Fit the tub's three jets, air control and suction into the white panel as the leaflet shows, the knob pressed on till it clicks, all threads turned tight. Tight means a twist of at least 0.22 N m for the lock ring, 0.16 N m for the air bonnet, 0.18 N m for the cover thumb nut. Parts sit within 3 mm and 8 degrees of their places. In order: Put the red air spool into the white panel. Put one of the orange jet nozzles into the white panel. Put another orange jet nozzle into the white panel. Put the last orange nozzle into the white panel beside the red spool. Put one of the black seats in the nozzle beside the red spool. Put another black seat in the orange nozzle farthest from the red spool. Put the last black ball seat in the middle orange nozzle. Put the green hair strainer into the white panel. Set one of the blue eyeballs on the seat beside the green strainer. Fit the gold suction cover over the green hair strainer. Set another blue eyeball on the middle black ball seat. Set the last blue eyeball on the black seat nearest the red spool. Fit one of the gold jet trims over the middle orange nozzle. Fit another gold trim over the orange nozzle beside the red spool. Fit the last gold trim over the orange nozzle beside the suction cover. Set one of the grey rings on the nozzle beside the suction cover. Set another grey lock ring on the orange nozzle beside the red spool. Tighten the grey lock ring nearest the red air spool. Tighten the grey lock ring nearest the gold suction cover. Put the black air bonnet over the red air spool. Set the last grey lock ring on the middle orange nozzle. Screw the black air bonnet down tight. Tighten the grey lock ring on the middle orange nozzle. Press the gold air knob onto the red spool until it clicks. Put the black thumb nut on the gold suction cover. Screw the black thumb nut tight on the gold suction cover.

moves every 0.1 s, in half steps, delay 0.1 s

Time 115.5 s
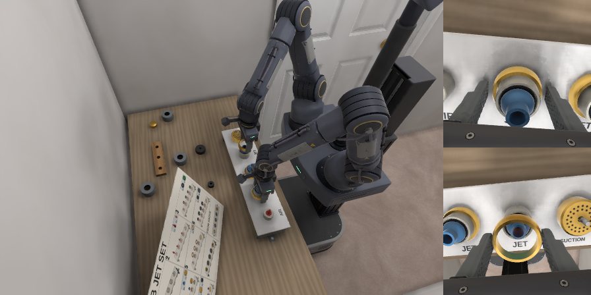C552 R526719421500600500475500597058e560612471 L538735375501600500474500597069e584614364

hold
hold
R504504501
R504510501500500498500
R504520501
R502528500
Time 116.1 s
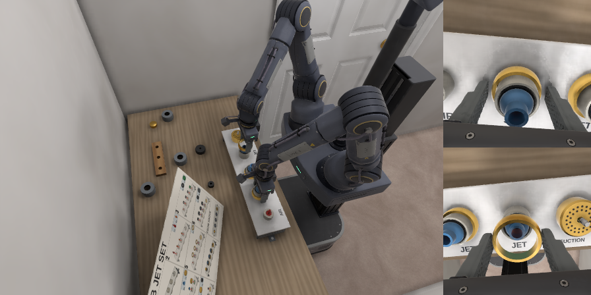C552 R526720421500600500475500597058e560612471 L538735375501600500474500597069e584614364

R502532502
R502530500
R502524500
R502518500
R502520500
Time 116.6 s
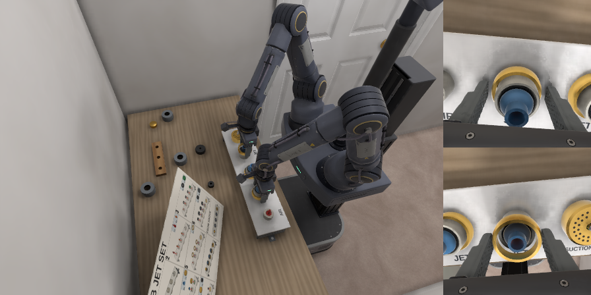C552 R526727421501600500475500597058e556614468 L538735375501600500474500597069e584614364

R502526500
R502530500
R502528500
R502522502
R502514502500500500511
